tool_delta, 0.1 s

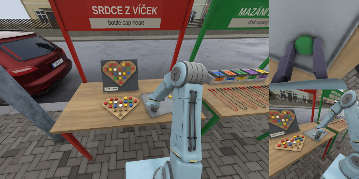R 185 634 507, 22 94 26, 77 -1 -63, 31. Base. Camera 658, 0 62 79, 100 0 0

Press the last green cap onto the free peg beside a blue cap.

R500500500500500500471
